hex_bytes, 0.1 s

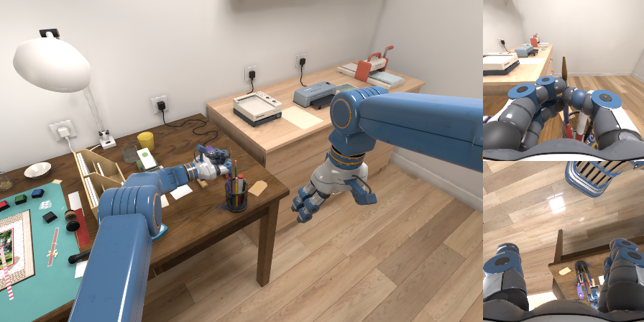R 191 421 384, 0 100 0, -97 0 -24, 115, tips 0 -72 116, 15 70 117, -15 70 117. L -50 556 700, 85 4 52, 52 -6 -85, 0, tips 0 11 108, 15 -7 111, -15 -8 111. Camera 747, 0 62 78, 100 0 0

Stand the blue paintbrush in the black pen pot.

8008008008008008000008008008008008008008008008007DA7FB800800800800FFF800800800800800800800800800
